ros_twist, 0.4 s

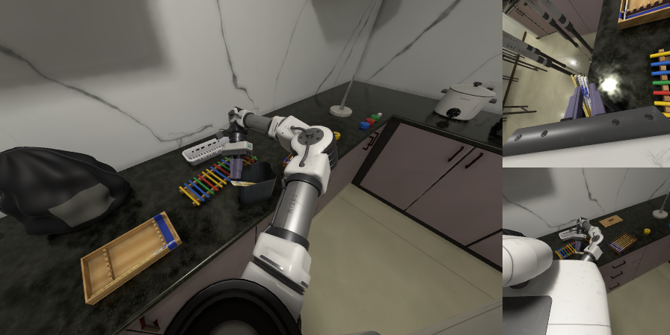R 687 -66 1033, -71 22 -67, 58 72 -38, 14. Base. Head -14 43. Camera 251 -19 1477, 71 -17 -68, -24 -97 0

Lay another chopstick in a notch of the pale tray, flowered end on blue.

twist: {linear: {x: -0.018, y: 0.005, z: -0.018}, angular: {x: 0.00, y: 0.01, z: 0.01}}
gripper: {position: 0.000}
cmd_vel: {linear: {x: 0.000, y: 0.000}, angular: {z: 0.000}}
head: {pan: 0.00, tilt: 0.00}
